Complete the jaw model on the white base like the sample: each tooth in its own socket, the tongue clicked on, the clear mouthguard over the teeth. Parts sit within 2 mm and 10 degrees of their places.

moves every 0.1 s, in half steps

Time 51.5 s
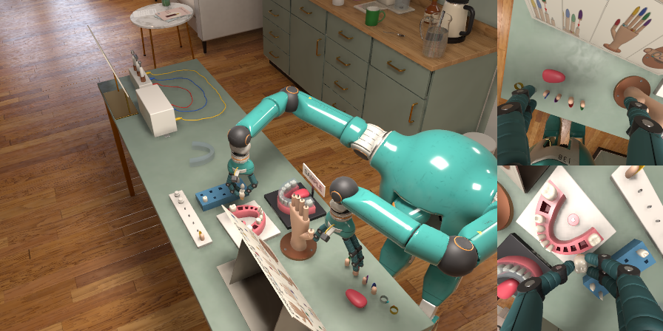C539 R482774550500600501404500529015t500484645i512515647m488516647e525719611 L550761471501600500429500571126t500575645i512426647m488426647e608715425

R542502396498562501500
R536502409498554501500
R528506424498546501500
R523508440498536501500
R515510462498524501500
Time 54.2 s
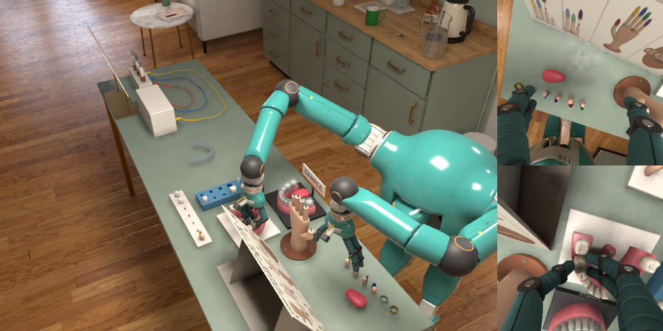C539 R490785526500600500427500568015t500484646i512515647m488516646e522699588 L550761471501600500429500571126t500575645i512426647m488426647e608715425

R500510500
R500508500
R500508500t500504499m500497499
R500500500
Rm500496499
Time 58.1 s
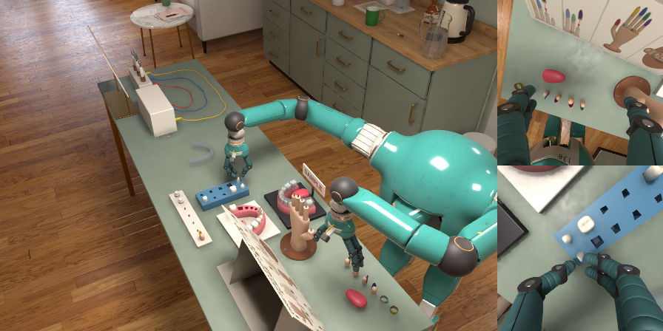C539 R476786592500600500401500516013t500484645i512514646m488514646e539740629 L550761471501600500429500571126t500575645i512426647m488426647e608715425

hold
hold
R500514500
R498526501t500504500i500496500m500496500
R498526501t500505500i500495500
R501520502i500495500m500495500
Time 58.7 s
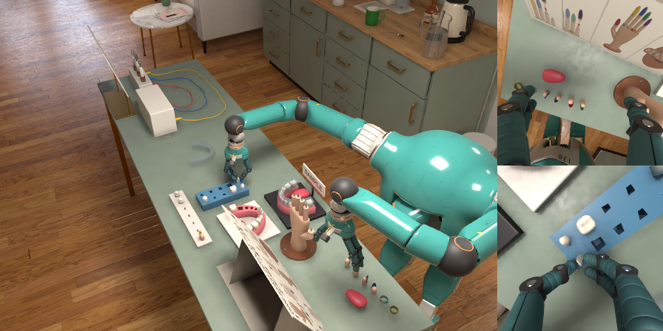C539 R476790592500600500401500516008t500487645i512512647m488512646e539741629 L550761471501600500429500571126t500575645i512426647m488426647e608715425

Rt500505500i500495500m500495500
R500504500t500505500i500495500m500495500
Rt500499500i500501500m500495500
Rt500502499i500498499m500499500
Rt500504498i500496498m500499499
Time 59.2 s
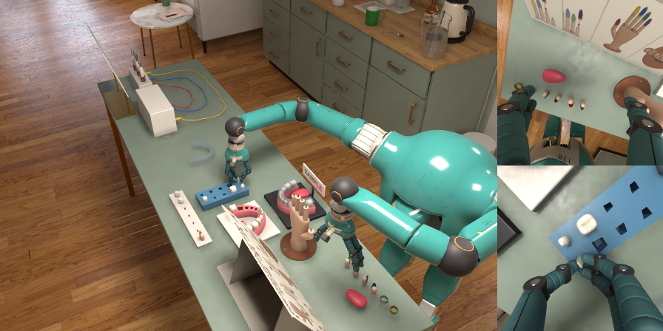C539 R476791592500600500401500516001t500489646i512510647m488506647e540741629 L550761471501600500429500571126t500575645i512426647m488426647e608715425

hold
hold
R500480500i500495499
R501458497500498500500
R505434488500494500500i500495498e491476497
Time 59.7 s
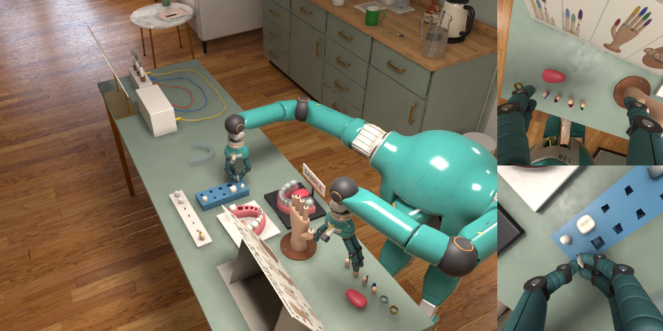C539 R476787592500600500401500515000t500491645i512509647m488505646e539740629 L550761471501600500429500571126t500575645i512426647m488426647e608715425

R512422473500488500500e491452492
R522436436500476500500e482450485
R535466405502462499500e476462476
R539484391500456500500
R539496391500456500500
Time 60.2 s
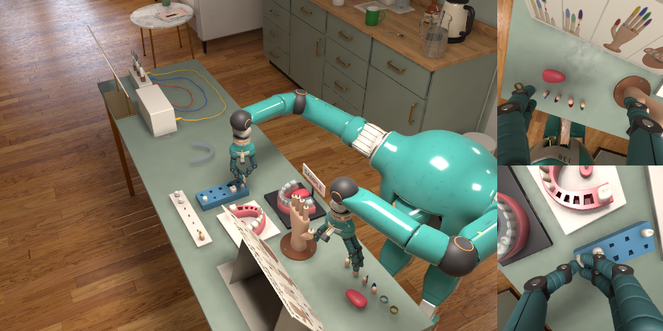C539 R483774573499600500401499489000t500491645i512508647m488505646e534730624 L550761471501600500429500571126t500575645i512426647m488426647e608715425

R535500401500462500500
R531502414500466500500
R526504431499472498500
R519506448499478498500
R510510465498486501500
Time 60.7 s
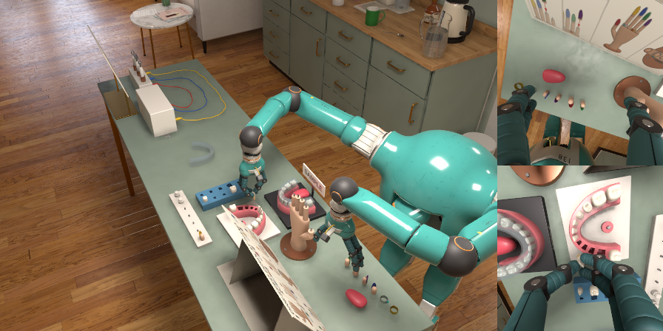C539 R490775552500600501408500461000t500491645i512508647m488505646e528721615 L550761471501600500429500571126t500575645i512426647m488426647e608715425

R506510479498492501500
hold
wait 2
R500500500
hold
hold
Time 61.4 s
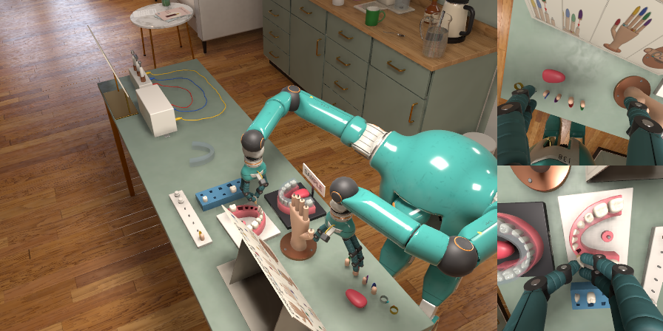C539 R491776549499600500410499457000t500491645i512508647m488505646e527719614 L550761471501600500429500571126t500575645i512426647m488426647e608715425

R500504500500502500500
R500508500500506500500
R500510500500510500500
R500512500500510500500
R500512500500508500500
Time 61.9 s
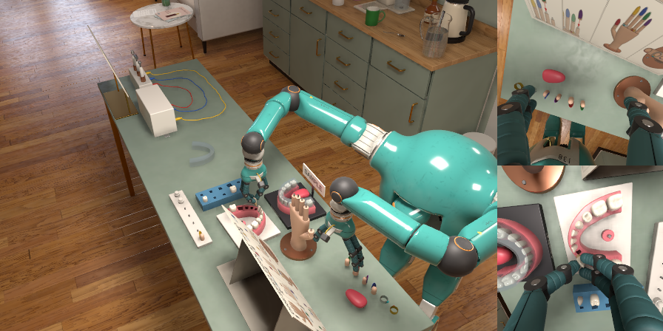C539 R491778549499600500407500463000t500491645i512508647m488505646e527719614 L550761471501600500429500571126t500575645i512426647m488426647e608715425

R500512500
R500510500500502500500
R502510499
R502512499
R500512500
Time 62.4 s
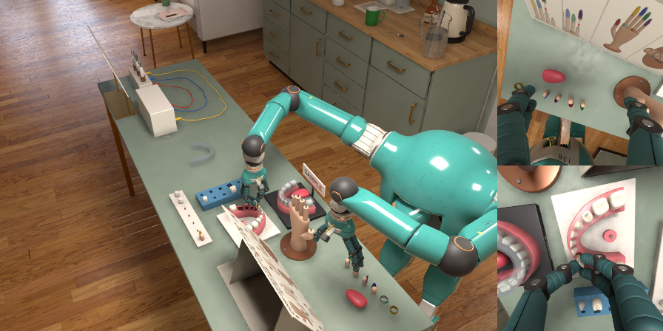C539 R491782549499600500406500465000t500491645i512508647m488505646e527719614 L550761471501600500429500571126t500575645i512426647m488426647e608715425

R500512500
R500512500
R500512500
R501512502
R501512502
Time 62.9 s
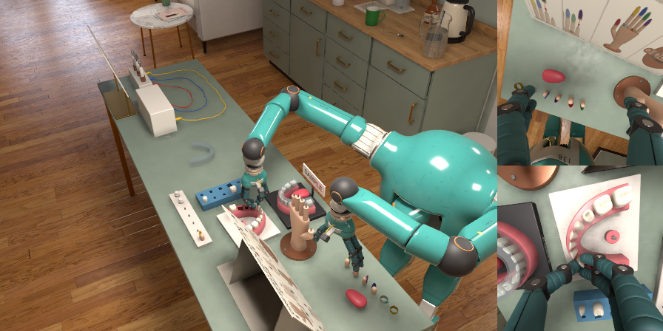C539 R491785549499600500406500465000t500491645i512508647m488505646e527719614 L550761471501600500429500571126t500575645i512426647m488426647e608715425

R499512503
R499510503
R501510502
R499498498
hold
